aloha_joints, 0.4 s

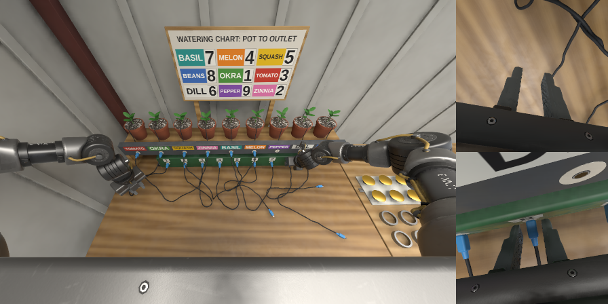R joints 73 40 -120 81 -23 -24 -56, 611 -353 56, 48 1 -88, 2 -100 0, 27. L joints 82 56 -116 112 -62 -21 14, 419 406 132, 7 8 -99, 78 -63 0, 27. Torso joints 911. Base. Head 0 52. Camera 125 0 780, 62 0 -79, 0 -100 0
[1.439, 0.984, -2.029, 1.947, -1.083, -0.369, 0.236, 0.24, 1.267, 0.705, -2.099, 1.407, -0.402, -0.424, -0.982, 0.24, 0.911, 0.000, 0.000, 0.000, -0.001, 0.906]

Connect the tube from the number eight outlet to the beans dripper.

[1.439, 0.985, -2.029, 1.948, -1.083, -0.370, 0.237, 0.24, 1.304, 0.776, -2.094, 1.559, -0.445, -0.506, -0.948, 0.24, 0.911, 0.000, 0.000, -0.001, -0.001, 0.906]
